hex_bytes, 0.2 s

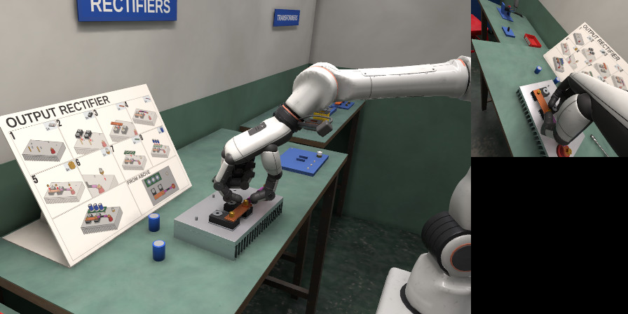R 47 402 771, 0 100 1, -99 0 -11, 4, tips 24 48 155, 25 86 157, 9 62 105, -14 57 93, -30 56 84. Base. Camera 476, 2 36 93, 100 -6 0

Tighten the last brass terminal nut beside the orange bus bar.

8067FE7FC800800800F7B800800800800800800800800800800800800800800800800800800
